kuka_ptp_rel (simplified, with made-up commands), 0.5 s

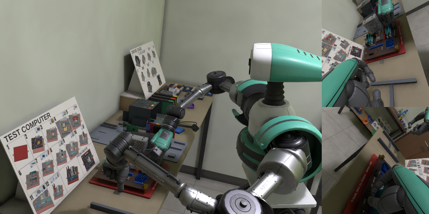R joints 96 73 -105 129 83 -37 -23, 411 -136 873, 20 -1 -98, 26 96 4, 1, tips 15 35 125, 16 57 126, 7 45 63, -11 43 56, -22 42 50. L joints 75 53 -57 90 104 -79 -48, 526 195 966, 0 0 -100, -18 98 0, 8, tips 17 -31 106, 18 -64 108, 6 -44 74, -10 -40 66, -22 -39 60. Torso joints 233. Base. Camera 434 1057 1565, -1 -94 -35, -99 -3 10

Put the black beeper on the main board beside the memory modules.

R: PTP_REL {A1 -0.14, A2 -0.56, A3 0.04, A4 -0.14, A5 -0.54, A6 0.07, A7 0.71}
R: GRIP(0.4)
